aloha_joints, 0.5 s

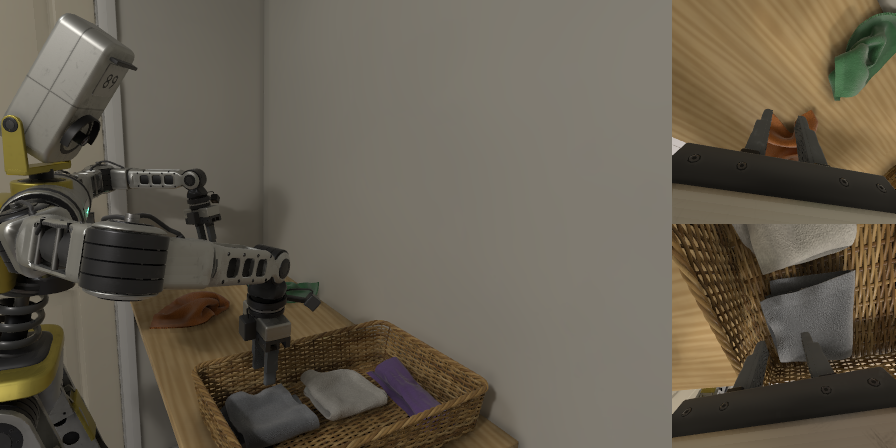R joints 107 67 -120 111 -85 71 35, 397 -299 94, -1 9 -100, 10 -99 -9, 44. L joints 96 80 -93 111 91 -80 -117, 415 361 163, 18 -10 -98, 52 -84 18, 30. Torso joints 446. Base. Camera 180 -1028 532, 43 88 -21, 90 -43 4
[1.676, 1.396, -1.629, 1.940, 1.593, -1.403, -2.033, 0.28, 1.864, 1.169, -2.091, 1.937, -1.478, 1.244, 0.609, 0.40, 0.446, 0.000, 0.000, 0.000]

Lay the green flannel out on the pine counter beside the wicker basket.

[1.657, 1.281, -1.623, 2.055, 1.413, -1.405, -1.438, 0.28, 1.898, 1.192, -2.015, 1.896, -1.349, 1.297, 0.343, 0.36, 0.446, 0.000, 0.000, 0.000]
